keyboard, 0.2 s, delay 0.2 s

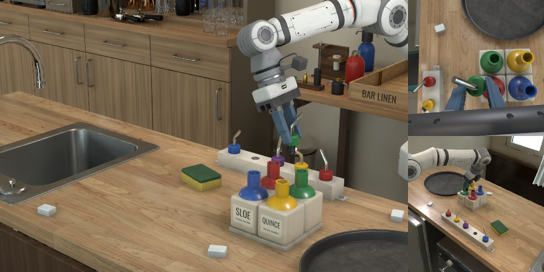R 188 502 1396, 34 91 -25, -61 0 -79, 31. Base. Camera 693, 0 34 94, 100 1 0

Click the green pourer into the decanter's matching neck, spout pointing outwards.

> a2 r3 s10 e5 x30
